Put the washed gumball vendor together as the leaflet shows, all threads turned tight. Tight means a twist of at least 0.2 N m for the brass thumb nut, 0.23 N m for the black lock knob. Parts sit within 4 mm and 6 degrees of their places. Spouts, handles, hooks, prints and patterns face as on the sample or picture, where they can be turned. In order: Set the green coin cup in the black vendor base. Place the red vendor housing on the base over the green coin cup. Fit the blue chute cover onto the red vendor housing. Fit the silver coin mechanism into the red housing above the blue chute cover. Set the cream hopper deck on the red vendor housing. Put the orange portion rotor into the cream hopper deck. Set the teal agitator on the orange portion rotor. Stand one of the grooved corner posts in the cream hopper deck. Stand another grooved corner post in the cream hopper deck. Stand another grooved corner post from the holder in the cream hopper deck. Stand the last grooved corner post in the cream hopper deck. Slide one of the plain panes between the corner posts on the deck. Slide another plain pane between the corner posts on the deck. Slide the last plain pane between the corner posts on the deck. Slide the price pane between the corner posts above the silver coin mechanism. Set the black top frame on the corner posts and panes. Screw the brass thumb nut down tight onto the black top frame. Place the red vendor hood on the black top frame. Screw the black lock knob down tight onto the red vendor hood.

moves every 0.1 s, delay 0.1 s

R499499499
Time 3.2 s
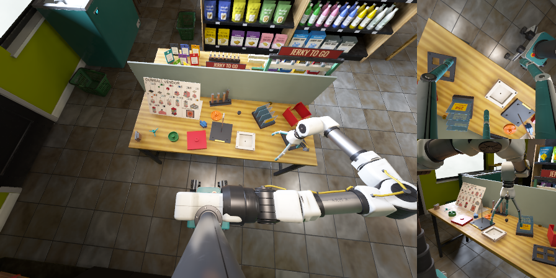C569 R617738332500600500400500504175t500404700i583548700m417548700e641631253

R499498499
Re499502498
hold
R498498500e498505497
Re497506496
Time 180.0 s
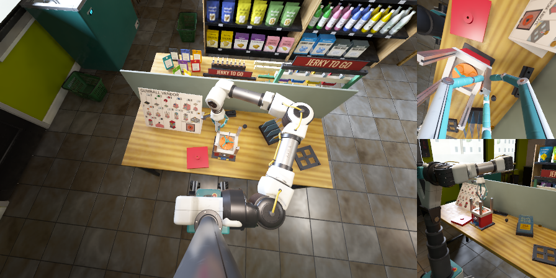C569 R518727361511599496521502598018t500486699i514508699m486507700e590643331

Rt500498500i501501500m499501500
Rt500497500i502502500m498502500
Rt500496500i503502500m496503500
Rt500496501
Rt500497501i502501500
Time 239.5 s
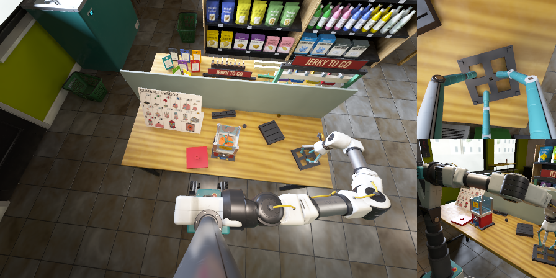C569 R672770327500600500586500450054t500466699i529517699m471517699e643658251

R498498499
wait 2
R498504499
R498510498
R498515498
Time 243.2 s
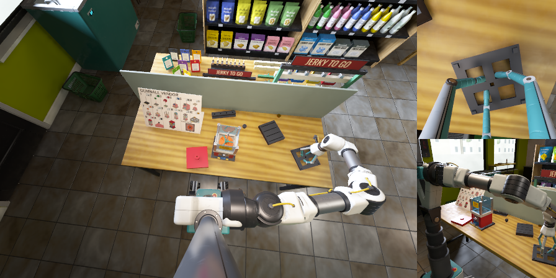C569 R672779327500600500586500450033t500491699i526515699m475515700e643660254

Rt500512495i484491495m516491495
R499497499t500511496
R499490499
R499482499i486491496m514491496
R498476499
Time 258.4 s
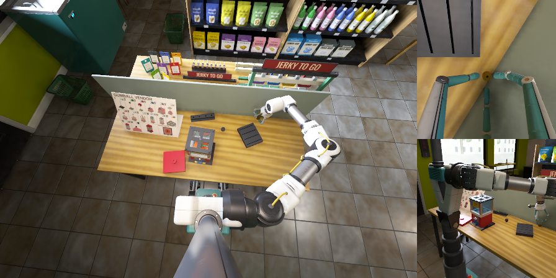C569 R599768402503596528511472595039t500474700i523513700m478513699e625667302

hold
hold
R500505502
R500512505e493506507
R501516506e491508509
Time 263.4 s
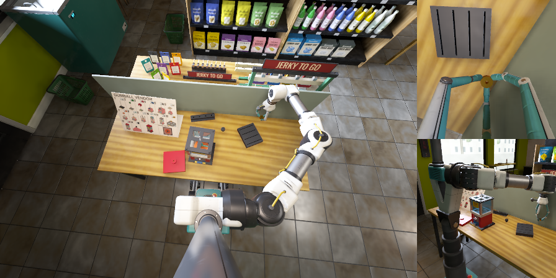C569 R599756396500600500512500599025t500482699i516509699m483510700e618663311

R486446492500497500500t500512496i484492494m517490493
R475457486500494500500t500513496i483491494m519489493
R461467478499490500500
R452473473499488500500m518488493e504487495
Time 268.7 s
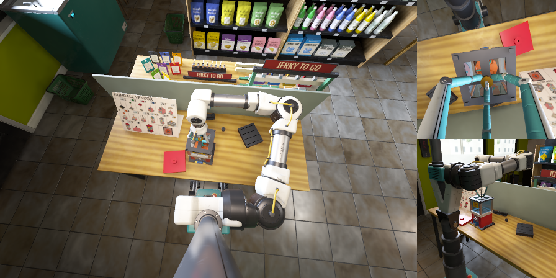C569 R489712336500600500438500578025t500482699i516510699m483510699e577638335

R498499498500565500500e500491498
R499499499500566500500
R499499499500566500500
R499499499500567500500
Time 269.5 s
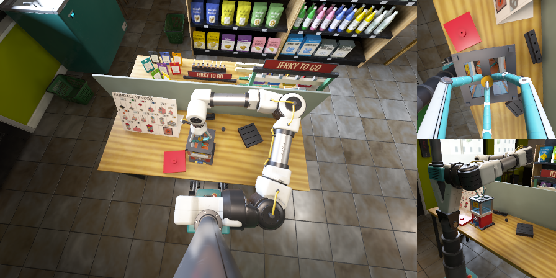C569 R489712336500600500582500557025t500482699i517510699m484511699e577631334

R499499498500566500500e500486496
R500499498500566500500
R500499497500566500500
R500499497500567499500
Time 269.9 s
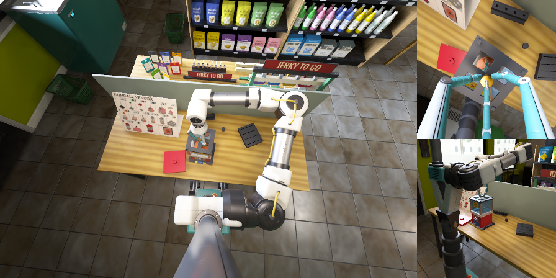C569 R489711336500600500598500478025t500481699i518509700m485510699e577626333

R499499497500567499500
R499499497500567500500
R499499497500567500500e498485495
R499499497500566500500
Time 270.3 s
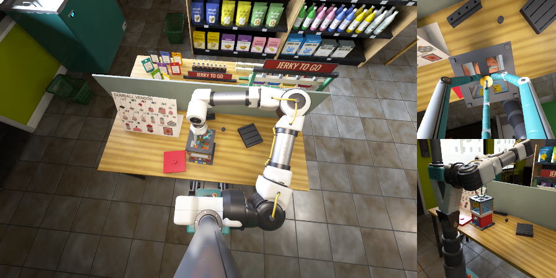C569 R489712336500600500550500413025t500480700i517509700m484509699e576622332

R498499497500566500500
R498499497500566500500e496483494
R498499498500567500500
R498499498500567500500
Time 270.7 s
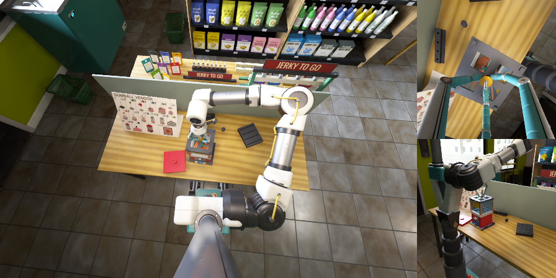C569 R489712336500600500480500402025t500480700i516509700m483509699e574616330

R498499498500567500500
R498499498500566500500e494481492
R498499498500563500500
R498499498500544500500
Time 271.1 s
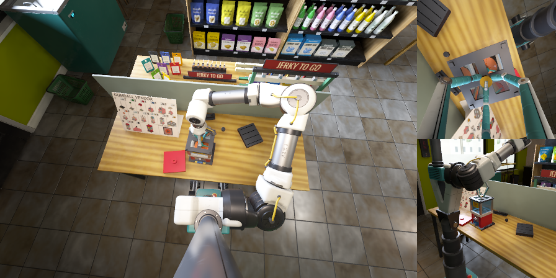C569 R489712336500600500414500449025t500480700i515509699m483509699e572609327

hold
Ri493499498
hold
hold
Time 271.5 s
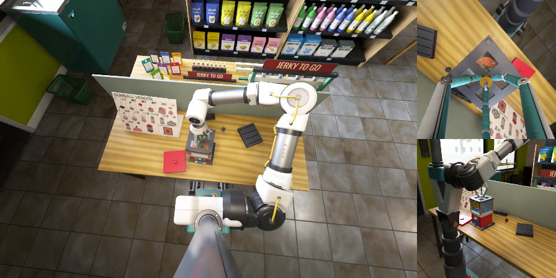C569 R489712336500600500401500485025t500480700i515509699m482508699e570606326

R499499499t500504499i496499499m505498499
Rt500501500i499500500m500500501
R499499500t500499500i501501500m499500500
R499499500500496500500t500498500i501501500m499501500
R499499500500478500500t500498500i502501500m499501499
R499499500500457500500t500497500i502501500m498501500
R500499500500442500500t500496500i505503500m497502500
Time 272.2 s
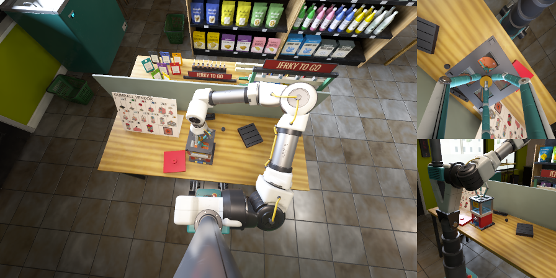C569 R489712336500600500405500470030t500478700i517510700m480510700e571607326

R500499499500437500500m498502500e508519507
R499499499500435500500m499502500
R498499499500435500500i501500500
R499500499500435500500
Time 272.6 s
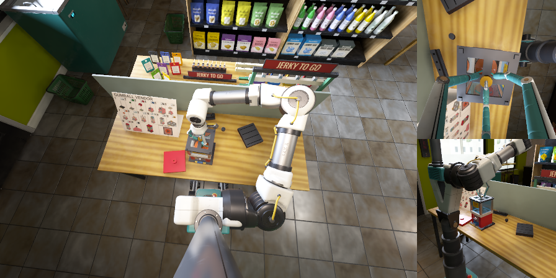C569 R489712336500600500453500412038t500474700i522513700m478512700e574613329

R499499499500435500500
R499499499500435500500e504516505
R499499499500435500500
R499499499500435500500
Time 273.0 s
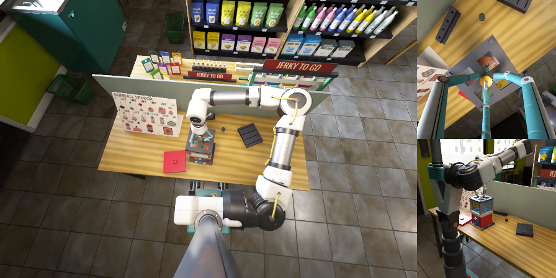C569 R489712336500600499522499402038t500474700i522513700m478512700e575620331

R499500498500435500500
R499499499500435500500e504512503
R499499499500436500500
R498499499500436500500
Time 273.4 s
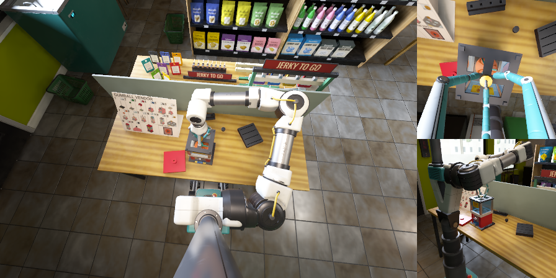C569 R489712336500600499591499458038t500474700i522513700m478512700e576625333

R499500499500435500500
R499499499500435500500
R499499499500435500500e504511502
R499499499500435501500
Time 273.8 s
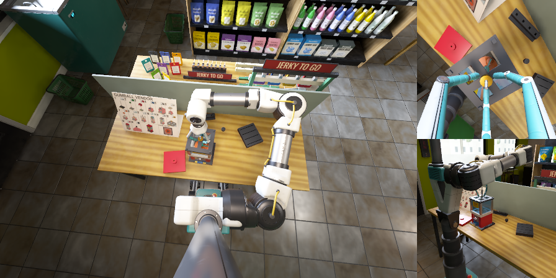C569 R489712336500600500593500536038t500474700i522513700m478512700e577630334

R499500498500435500500
R499500499500435500500
R498499499500435500500e502508501
R499499499500435500500
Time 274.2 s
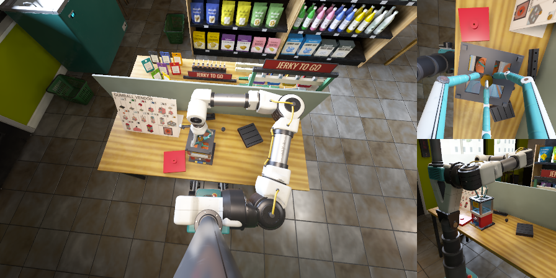C569 R489712336500600500538500593038t500474700i522513700m478512700e577634335

R499498499500435500500
R499498499500435500500
R499499499500436500500
R499500499500436500500e502509501
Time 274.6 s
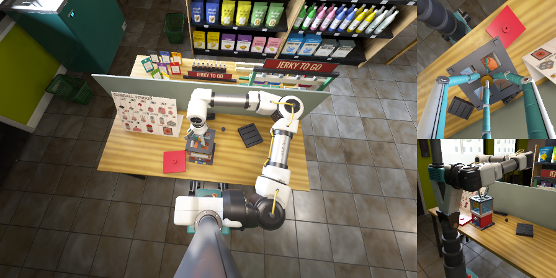C569 R489710336500600500459500591038t500474700i522513700m478512700e578636335

R499500499500439499500
R498499498500457499500
R498500498
R499499499500494500500
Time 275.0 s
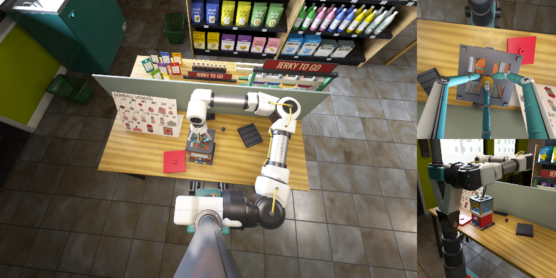C569 R489712336500600500414500550038t500474700i522513700m478512700e577640336

hold
R499499499
Rt500504500i497498500m503499500
Rt500506500i495497500m505498500
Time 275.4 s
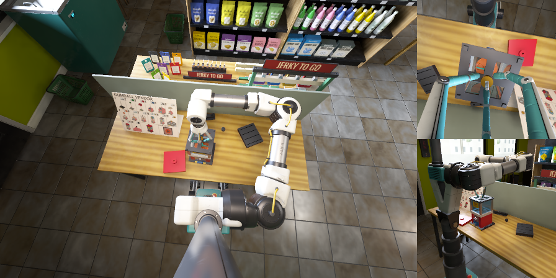C569 R489712336500600500411500546038t500474700i522513700m478512700e577640336

Rt500506500i495497500m505497500
Rt500506500i495497500m505497500
Rt500506500i495497500m501499500
R499499499t500504498i495497498m505497498
Rt500507497i490494496m511494496
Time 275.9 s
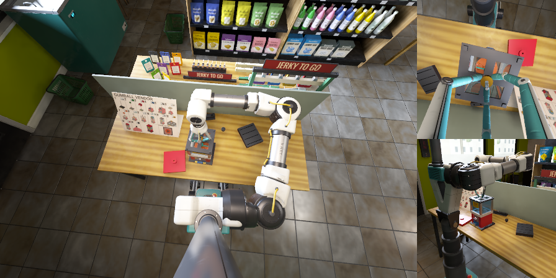C569 R489712336500600500411500546026t500481700i517510700m482510700e577640336

Rt500505498i493496497m508495497
Rm507496498
hold
R499499499500503500500
R499499499500522500500
R499499499500544500500
R499499499500559500500
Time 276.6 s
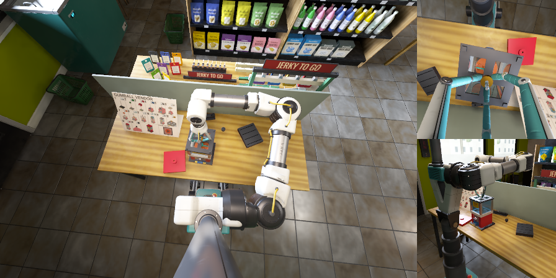C569 R489712336500600500415500552026t500481700i517509700m483510700e577640336

R499499499500563499500e501490498
R499499499500564499500
R499499499501565499500
R499499499501565500500
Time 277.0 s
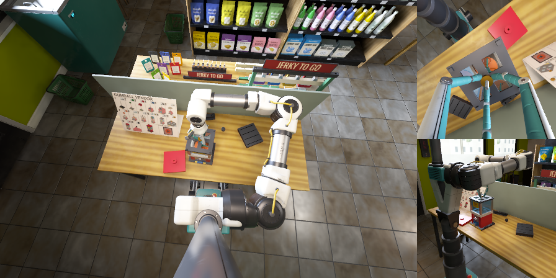C569 R489712336500600499474501596026t500481700i517509700m484510700e577637335

R500499499501565500500t500506498i490497497m507495498e503490497
R500499500500565500500t500507498i489496497
R499498499500565500500i490497497
R499499499500565500500e501489497
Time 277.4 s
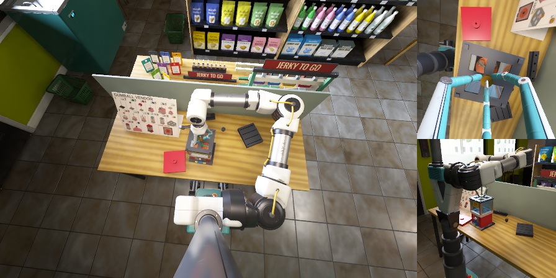C569 R489712336500600500552500586025t500481700i517509700m484509700e577633335

R500499499501565500500t500508498i489496497m508495497
R500498499501565500500
R500499499500565500500i490496497m509496497
R500498499500565500500e500487496
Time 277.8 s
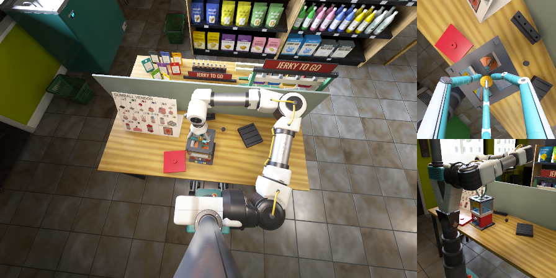C569 R489712337500600500598500522025t500481700i517509700m483509700e577629334

R500499499500565499500
R499498499500565499500
R500499499500565500500
R500498499500565500500e498485495
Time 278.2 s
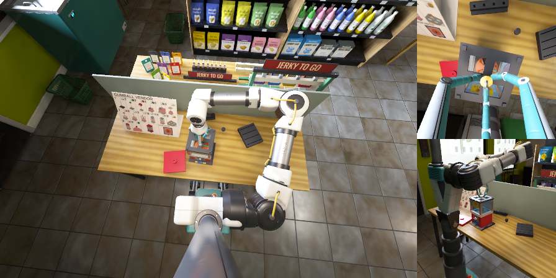C569 R489712336500600500583500444025t500481700i516509700m483509700e577625333

R500498498500565500500
R499498498500565499500
R499498498500565499500
R499498499500564499500
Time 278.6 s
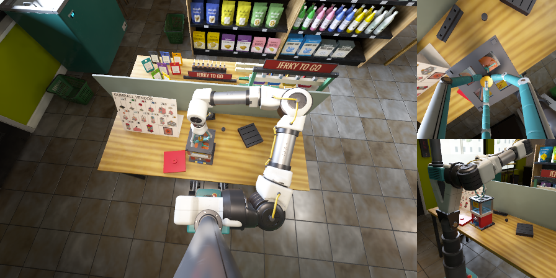C569 R490712336500600500517500401025t500481700i516509700m483509700e576619331

R499498498500564500500
R499498498501565500500e496480492
R499498498501565500500t500506498i492495497m509496497
R499498499500565500500t500507498i491495497m510496497
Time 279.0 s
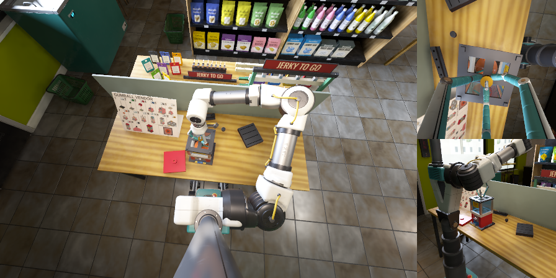C569 R489712336500600500441500420025t500481700i516510700m483509700e574614329

R499498499500561500500
R499498499500543500500t500506498i492496497m508496497
Rt500505498i493496497
Rt500504499m507496498
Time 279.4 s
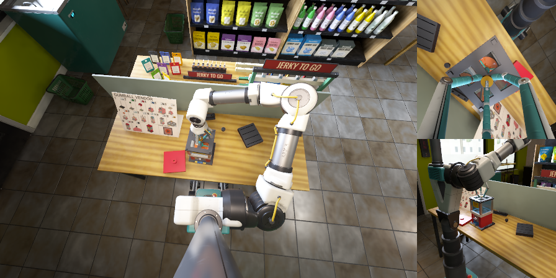C569 R489712336500600500403500474025t500482700i517510700m483510700e571607326

R499498499
Rm506497498
hold
hold
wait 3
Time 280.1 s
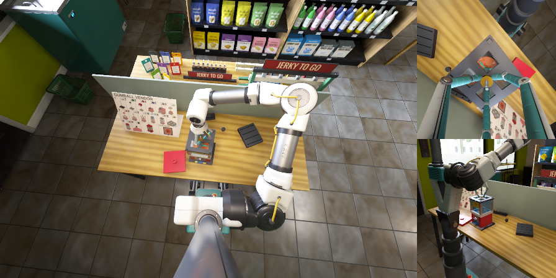C569 R489712336500600500401500485028t500480700i517510700m482511700e571607326

Rt500502499i496498499m503498499
Rt500499500i499500500m500500501
Ri501500500m499501500
Rt500499500i502501500m499501500
R499498499t500498500m498501499
Rt500497500i502502500m498501500
Rt500495500i503502500m497502500
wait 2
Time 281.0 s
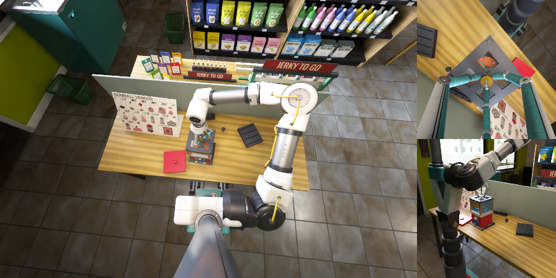C569 R489711337500600500401500485033t500477700i520511700m480512700e571607326

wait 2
R499500499
R499500499500488500500
R499500499500467500500
R499499499500448500500
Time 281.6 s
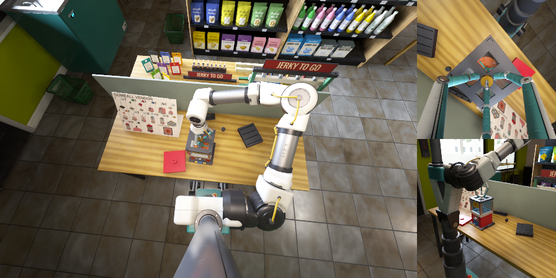C569 R489712337500600500401500484038t500474700i522513700m478513700e572607326

R499500499500438500500e507518507
R498499499500436500500
R498499499500435500500
R499499499500435500500
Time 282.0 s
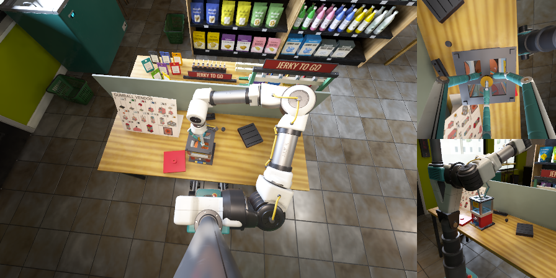C569 R489712337500600500437500422038t500474700i522513700m478513700e574613329

R500499499500435500500
R499499499501435500500e505516505
R498499498501435500500
R498499498500435500500
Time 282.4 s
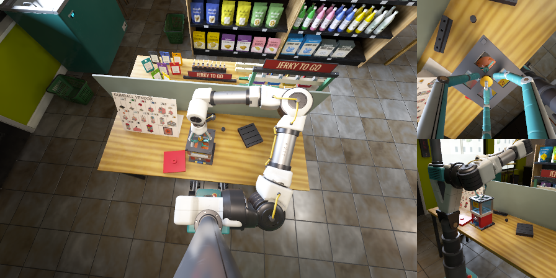C569 R489711337500600500513500401038t500474700i522513700m478513700e576620331

R499500498500436499500
R499500500500436500500e503512503
R499500499500435500500
R499498499500435500500
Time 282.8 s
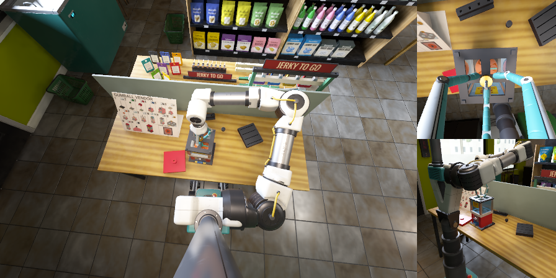C569 R489712336500600500574500433038t500474700i522513700m478513700e576625333

R499499499500435500500
R499499499500435500500
R499499499500435500500
R499499499500435500500e502511502
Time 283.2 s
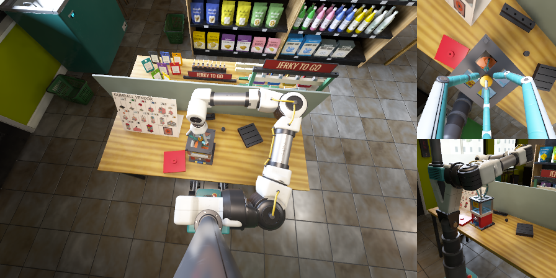C569 R489712337500600500598500517038t500474700i522513700m478513700e577630334

R499500499500436500500
R499499499500436500500
R499499499500435500500
R499499498500435500500e503509501
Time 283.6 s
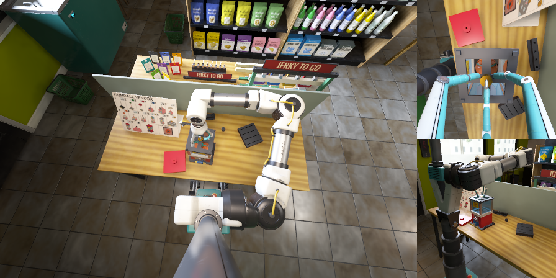C569 R489712337500600500556500583038t500474700i522513700m478513700e577634335

R499499499500435500500
R499499499500435500500
R499499499500435500500
R499499499500435500500e502509501
